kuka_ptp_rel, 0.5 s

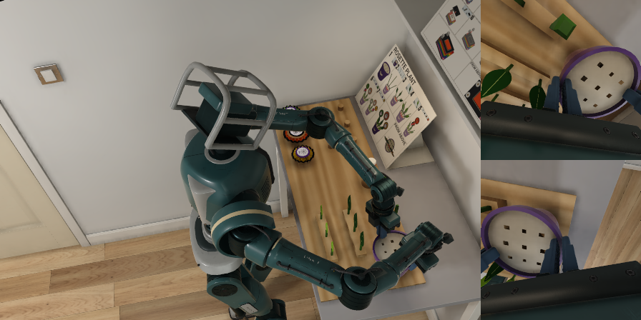R joints 84 41 -100 75 96 -74 10, 539 -249 130, -5 11 -99, 37 -92 -12, 7. L joints 81 -7 -98 60 86 -73 89, 488 -120 129, 4 -11 -99, 36 -92 12, 7. Torso joints 464. Base. Camera 49 -960 1609, 2 65 -76, 98 -15 -10

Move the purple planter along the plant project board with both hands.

R: PTP_REL {A1 1.63, A2 0.65, A3 0.79, A4 1.18, A5 0.39, A6 -2.01, A7 0.61}
R: GRIP(0.3)
L: PTP_REL {A1 1.63, A2 0.72, A3 1.26, A4 1.76, A5 0.57, A6 -1.68, A7 0.77}
L: GRIP(0.2)
